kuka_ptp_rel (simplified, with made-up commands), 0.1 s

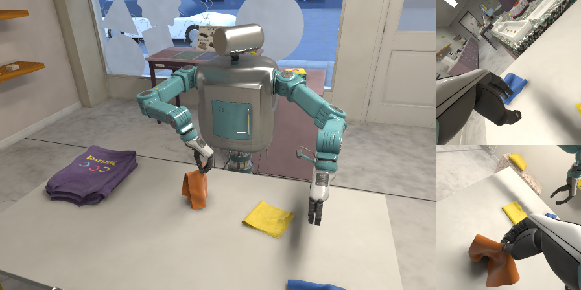R joints 92 16 -81 76 95 -73 -30, 525 -5 960, -1 -19 -98, 4 98 -19, 0, tips 15 47 122, 23 56 125, 4 56 125. L joints 81 45 -56 56 64 -64 5, 679 428 968, 0 0 -100, -100 0 0, 39, tips 15 -20 124, 21 -74 125, 4 -75 126. Torso joints 277. Base. Camera 1458 420 1618, -82 -31 -48, -33 94 -4

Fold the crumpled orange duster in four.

R: PTP_REL {A1 -0.08, A2 -1.27, A3 -0.35, A4 -1.12, A5 -0.43, A6 -0.11, A7 0.20}
L: PTP_REL {A1 0.01, A2 -0.04, A3 0.00, A4 -0.09, A5 0.00, A6 0.02, A7 -0.04}
L: GRIP(39.7)
